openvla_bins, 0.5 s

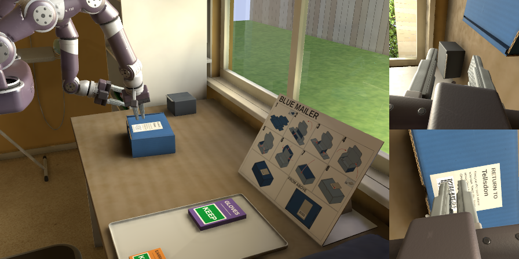R -213 -56 1521, 5 72 70, 96 -22 17, 12. L -286 -131 1631, 92 22 33, -32 90 30, 45. Base. Camera 667, -1 -92 -39

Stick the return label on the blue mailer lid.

128 99 44 128 128 129 170 120 82 143 125 123 141 172 128 128 128
